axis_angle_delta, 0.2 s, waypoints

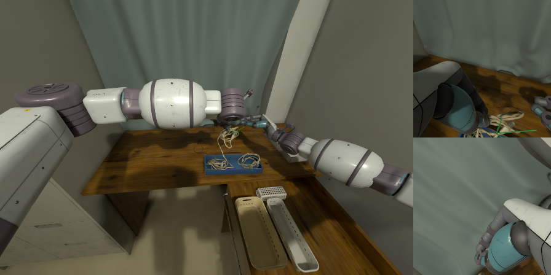R 824 -196 393, 24 97 -7, 97 -23 13, 0, tips 21 48 153, 25 65 155, 8 54 85. L 744 -90 403, 34 -38 -86, -73 -69 2, 0, tips 21 -48 154, 25 -66 156, 9 -56 79. Base. Head 0 36. Camera 173 0 751, 81 0 -58, 0 -100 0

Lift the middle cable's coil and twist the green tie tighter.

right position: -1.7 -0.6 0.0; rotation: 0.56 0.80 -0.20 12.5; thumb: 0.0 0.2 -0.1; index: 0.1 -0.3 -0.1; middle: 0.0 0.0 0.1
left position: 0.0 0.0 0.0; thumb: 0.2 -2.2 -0.8; index: 0.3 2.1 -0.8; middle: 0.0 0.0 0.0
base: 0.0 0.0 0.0
